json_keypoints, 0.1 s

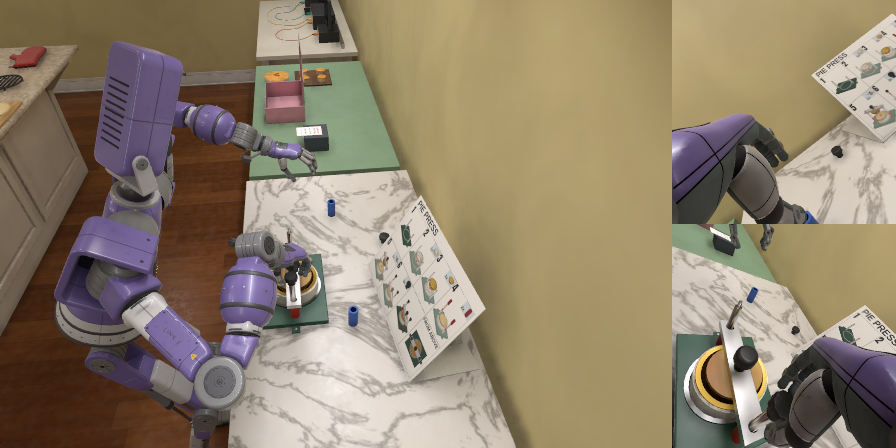R 395 -51 1032, 1 0 -100, 70 71 0, 43, tips 15 18 124, 22 76 126, 4 75 125, -13 76 122. L 450 356 1066, 42 -6 -91, -90 12 -42, 56, tips 15 -11 125, 21 -82 125, 4 -83 125, -12 -83 121. Base. Camera 439 -862 1920, 7 75 -66, 99 -10 -1
{"right": {"points": [394.0, -50.9, 1152.0, 372.6, -73.8, 1032.0, 416.6, -28.9, 1032.0], "thumb": [15.2, 17.7, 124.1], "index": [21.6, 75.8, 125.8], "middle": [3.9, 75.3, 125.3], "ring": [-12.7, 76.0, 121.7]}, "left": {"points": [400.2, 362.9, 1175.2, 415.7, 360.8, 1050.2, 484.5, 351.5, 1082.3], "thumb": [14.9, -11.3, 124.5], "index": [20.8, -82.5, 125.4], "middle": [4.2, -83.0, 125.2], "ring": [-12.5, -82.8, 121.4]}, "base": [0.0, 0.0, 0.000]}

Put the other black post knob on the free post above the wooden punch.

{"right": {"points": [394.0, -50.9, 1162.5, 372.6, -73.7, 1042.5, 416.6, -28.9, 1042.5], "thumb": [15.3, 17.8, 124.2], "index": [20.6, 75.6, 125.8], "ring": [-12.7, 76.5, 121.6]}, "left": {"points": [408.6, 359.7, 1171.7, 425.3, 357.4, 1047.3, 491.7, 348.5, 1078.2], "thumb": [15.4, -15.4, 124.5], "index": [20.8, -79.9, 125.4], "middle": [4.2, -81.9, 125.2], "ring": [-12.5, -79.8, 121.4]}, "base": [-0.1, 0.2, 0.000]}
